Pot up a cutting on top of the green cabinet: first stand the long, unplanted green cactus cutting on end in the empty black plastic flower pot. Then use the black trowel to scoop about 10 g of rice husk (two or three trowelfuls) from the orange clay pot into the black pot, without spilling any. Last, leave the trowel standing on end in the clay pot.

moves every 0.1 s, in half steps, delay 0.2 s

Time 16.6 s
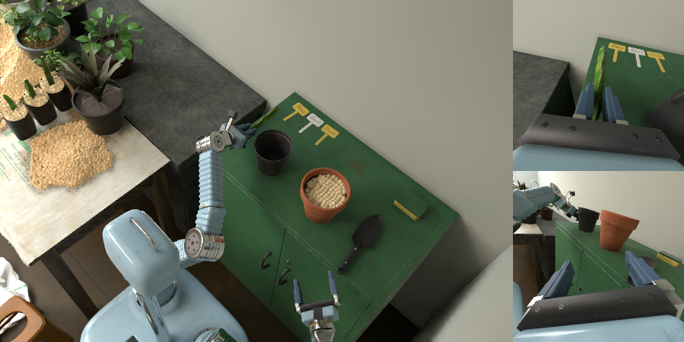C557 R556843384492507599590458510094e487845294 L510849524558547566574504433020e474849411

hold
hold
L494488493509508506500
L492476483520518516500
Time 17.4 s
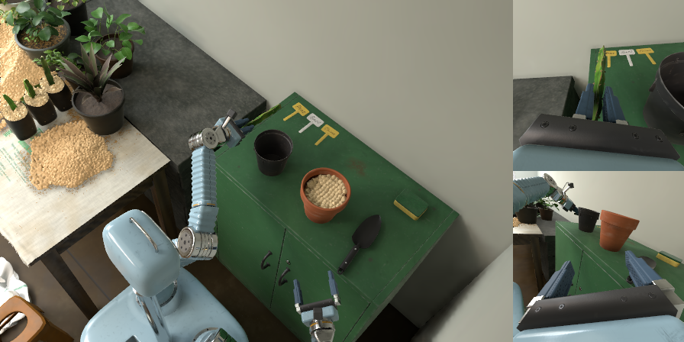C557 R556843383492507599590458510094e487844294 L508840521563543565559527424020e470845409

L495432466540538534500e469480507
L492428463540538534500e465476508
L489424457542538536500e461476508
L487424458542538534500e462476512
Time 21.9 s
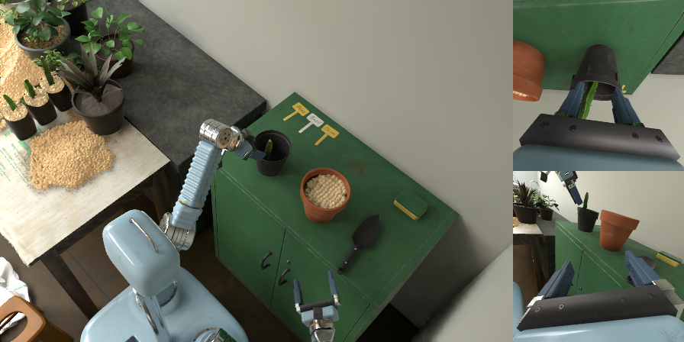C557 R556843383492507599590458510094e487845294 L514825483553577535447499585052e454835414

L482474492
R503496503497506503500 L468456486500500498500
R512498508490514510500 L454442487499498494500
R523498513483524518500 L436448499499494486500
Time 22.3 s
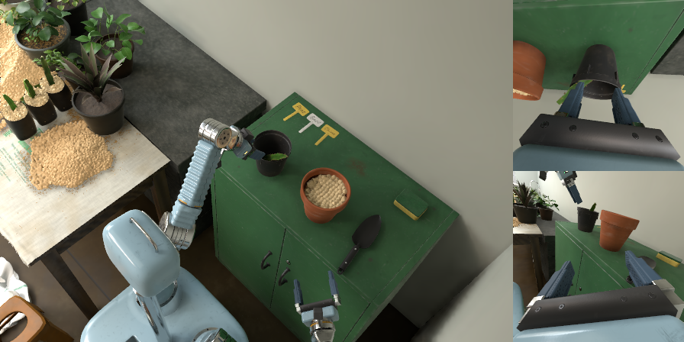C557 R556843383492507599590458510094e487845294 L513823482553578534447499585052e453835415

R530500518479534525500 L420468519498488474500e453484453
R537500521475540528500 L410490538500484463500e450488427
R539500520472542531500 L402502550499482459500e447492425
R539500520472542531500 L399508554502482463500e451494443
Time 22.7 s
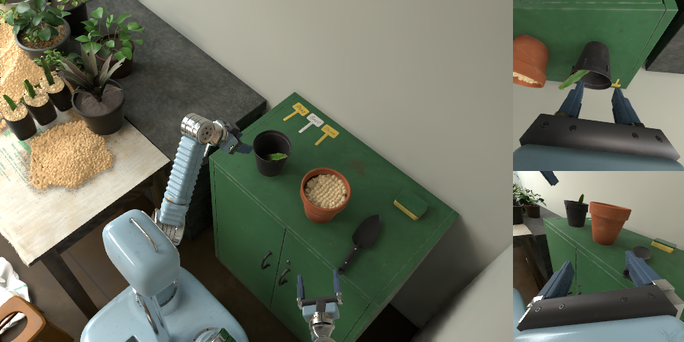C557 R560843386504516599595469501094e484842298 L502814482558573536444504583052e446832414

R539498518472544531500 L397510555506482472500e459496460
R546498525474544530500 L395510555512486481500e464498475
R561496536476544530500 L393510556517488492500e469496490
R568496541481538525500 L395510555519492502500e473494500
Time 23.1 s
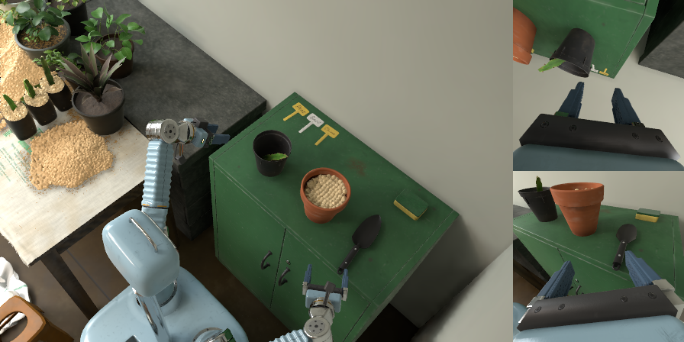C557 R568844390526537589597487478094e480836308 L483815492570556544437518576052e436830403

R563494538486532519500 L395510553522492510500e475494507
R544494525492520512500 L402510550523494513500e477494509
R521494514497510505500 L419508540519496512500e481496508
L446504526514498507500e487496507
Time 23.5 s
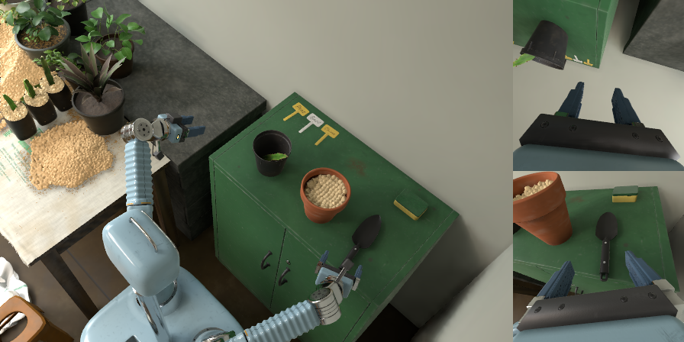C557 R580844397539555574589498455094e487831321 L463818503568549555433509574052e430829402

L472500512507498505500
hold
hold
hold
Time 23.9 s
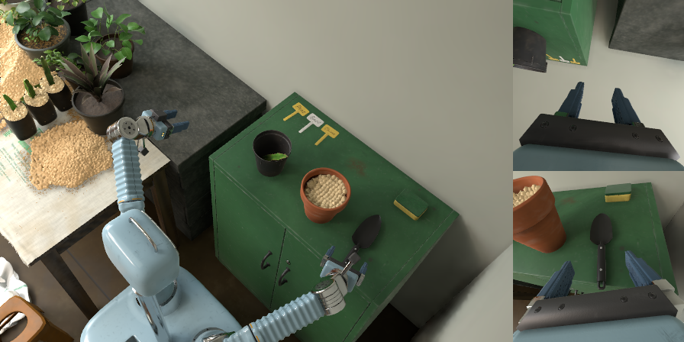C557 R583843399541557571587500451094e490830323 L452819508564547561432498573052e427829403

hold
R498496498
R496494499 L500498498
hold
L500498498
R498496498
